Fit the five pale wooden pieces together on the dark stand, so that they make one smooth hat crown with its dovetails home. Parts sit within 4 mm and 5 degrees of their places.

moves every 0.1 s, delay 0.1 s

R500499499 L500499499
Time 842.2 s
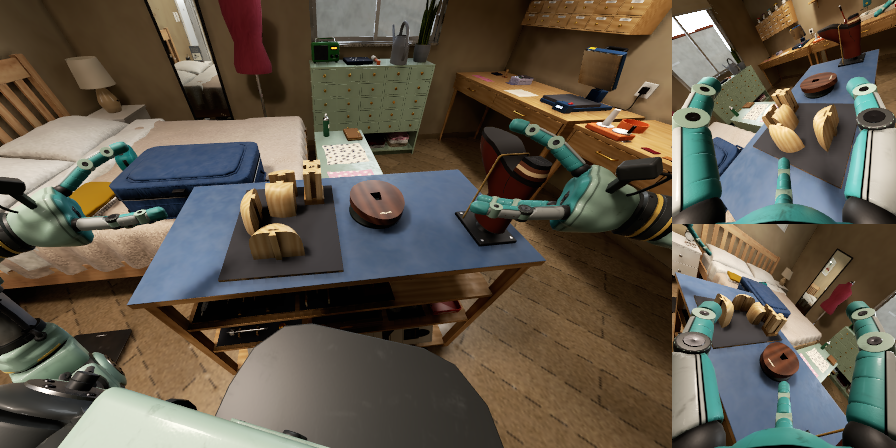C545 R565551328422507562561494579142t500418647i571541647m429541647e636589241 L415561332574507567568492427142t500582647i571459647m429459647e389620270 E512544

R500497499 L500497499
R500493499e500494501 L500493499e500494501
R500486499e500487501 L500486499e500487500
R500479499e499480501 L500479499e500480500
R500473498e500476502 L500473499e499475501
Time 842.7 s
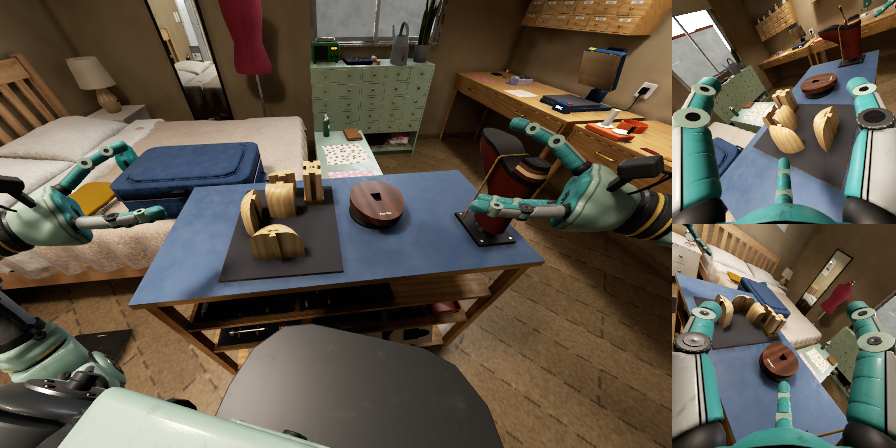C545 R565551328422507562561494579142t500418647i571541647m429541647e636588242 L415560332574507567568491427142t500582647i571459647m429459647e389620270 E512544

R500469498e500473503 L500469499e497472503
R500470498e500474503 L500470499e498473503
R500473499e500475502 L500472499e499474502
R500476499e499477501 L500476498e501477500
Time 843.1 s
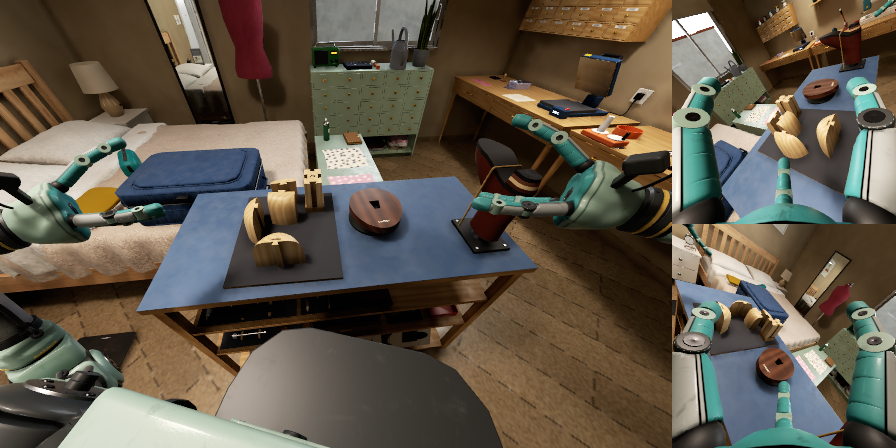C545 R565549328421507562561494579142t500418647i571541647m429541647e636588242 L415559332574507567568492427142t500582647i571459647m429459647e388619271 E512544

R500475499e499477501 L500476498e501477500
R500474499e499476501 L500475498e501476500
R500473499e500475501 L500473499e500475500
R500475499e499476500 L500474499e501475500
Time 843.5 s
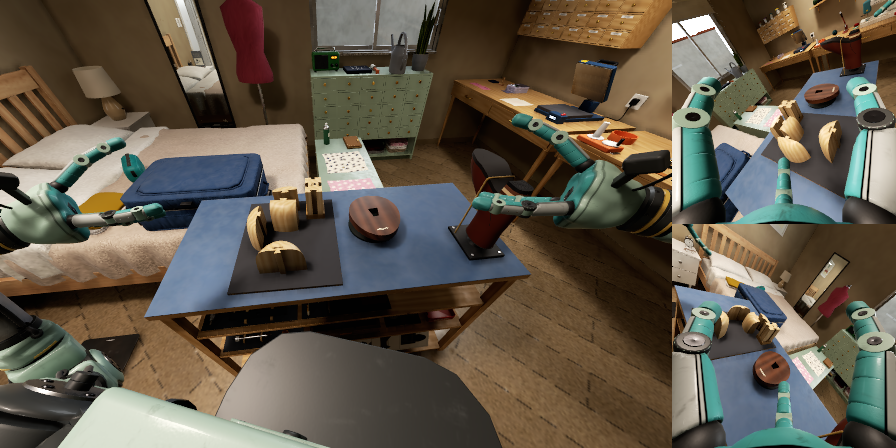C545 R565549328422507562561494579142t500418647i571541647m429541647e636588242 L415559332574507567568492427142t500582647i571459647m429459647e388619271 E512544

R500474499e499475500 L500474499e501475500
R500473498e500474501 L500473499e501474500
R500472498e500474501 L500472499e500474500
R500473498e500475501 L500473499e500474500
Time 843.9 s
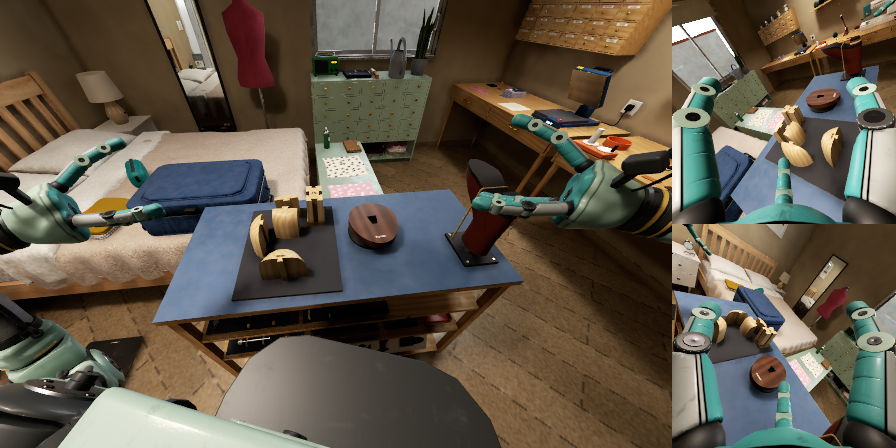C545 R565550328422507562561494579142t500418647i571541647m429541647e636588242 L415559332574507567568492427142t500582647i571459647m429459647e388619271 E512544

R500474499e499475501 L500474499e501475500
R500475499e499475500 L500475499e502475499
R500478499e499477498 L500478498e504477497
R500484499e499483498 L500484498e504483497
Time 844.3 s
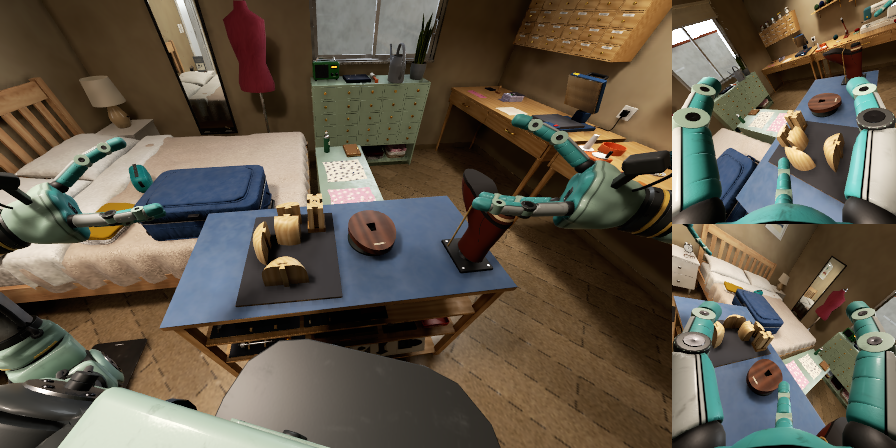C545 R565550328422507562561494579142t500418647i571541647m429541647e636588242 L415559332574507567568492427142t500582647i571459647m429459647e388619271 E512544

R500491498
hold
L500498499
hold
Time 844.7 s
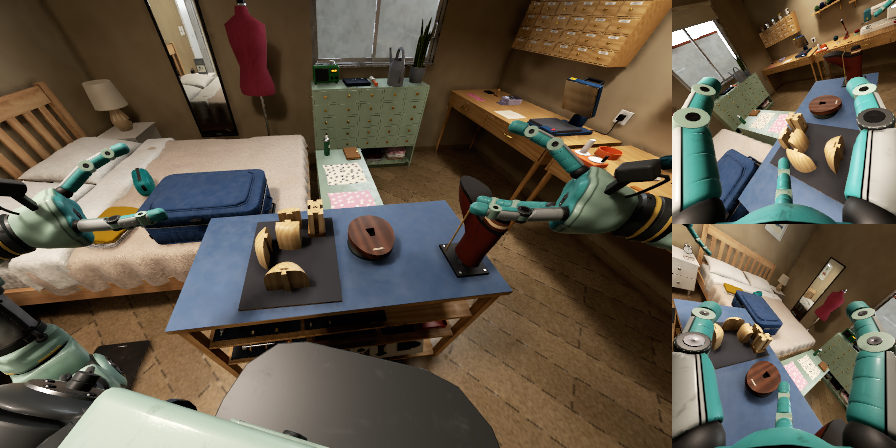C545 R565552328422507562561494579142t500418647i571541647m429541647e636589241 L415561332574507567568492427142t500582647i571459647m429459647e390621269 E512544

hold
hold
L500491499
L500484499
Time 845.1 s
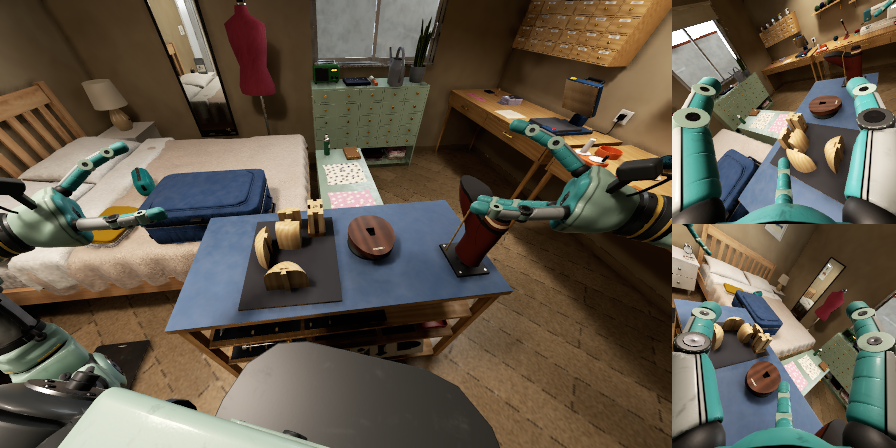C545 R565551328422507562561494579142t500418647i571541647m429541647e636589241 L415561332574507567568492427142t500582647i571459647m429459647e389620270 E512544

L500481499
L500482498
L500488498
hold
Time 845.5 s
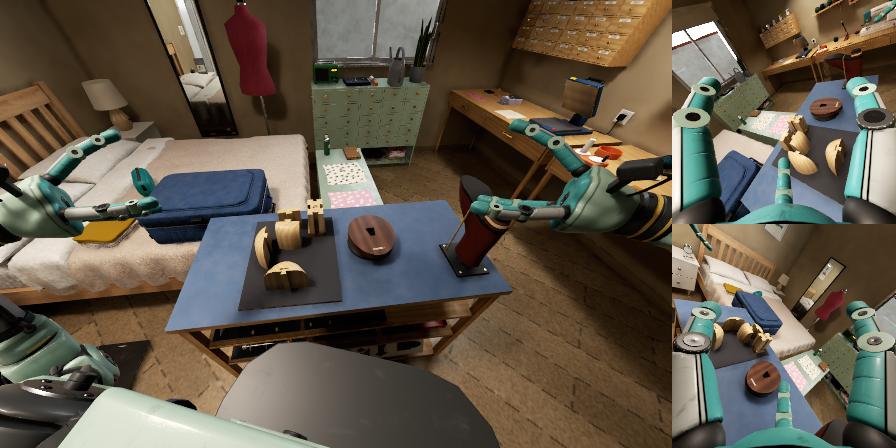C545 R565551328422507562561494579142t500418647i571541647m429541647e636589241 L415555332574507567568492427142t500582647i571459647m429459647e386617272 E512544

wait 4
L500498498
L500497498
hold
hold
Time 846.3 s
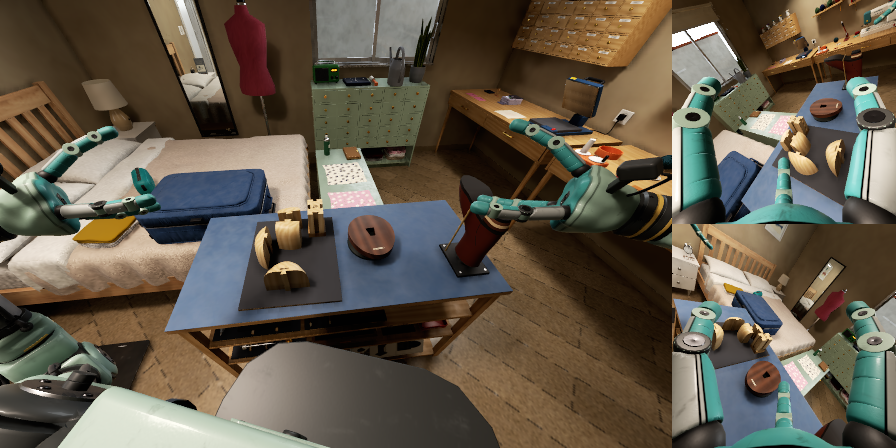C545 R565551328422507562561494579142t500418647i571541647m429541647e636589241 L415554332574507567568492427142t500582647i571459647m429459647e386616273 E512544

hold
B501499499
B505495492
B514487478
B524477462
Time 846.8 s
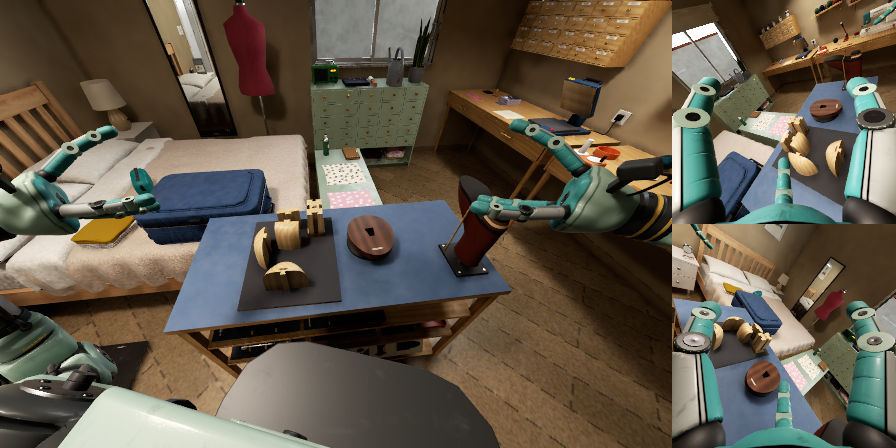C544 R565551328422507562561493579142t500418647i571541647m429541647e637589242 L415554332574507567568491427142t500582647i571459647m429459647e387616274 E512544

B533468449
B539461439
B542457433
B543456431
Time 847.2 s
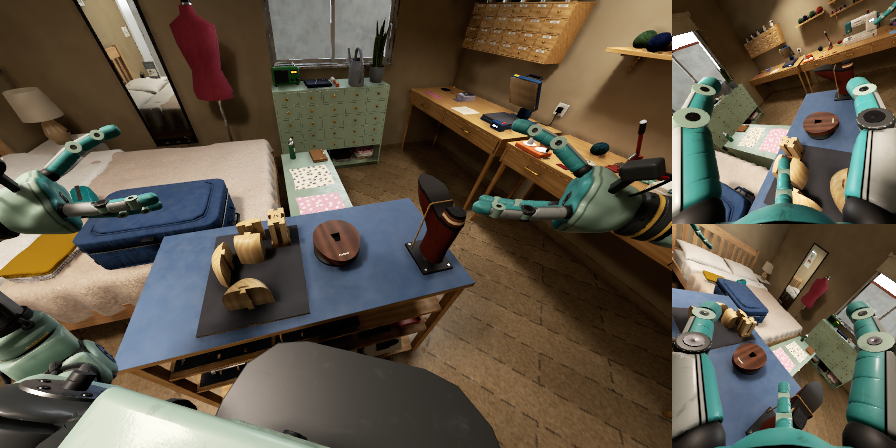C545 R566551328422507562561494579142t500418647i571541647m429541647e638589241 L416554332574507567568492427142t500582647i571459647m429459647e387615274 E512544

B541458434
B537462441
R497497495 B530469451
B522479465
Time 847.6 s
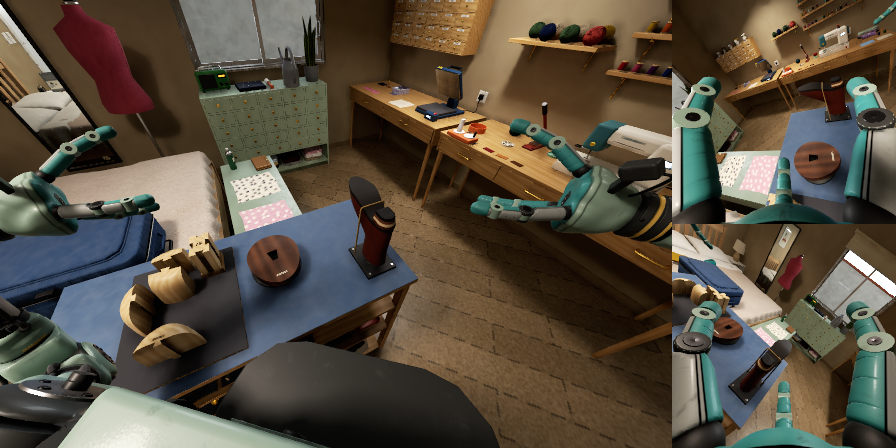C545 R564551327421507561561494579142t500418647i571541647m429541647e635588240 L415554331574507567568492427142t500582647i571459647m429459647e384615271 E512544

B512489481
hold
hold
hold
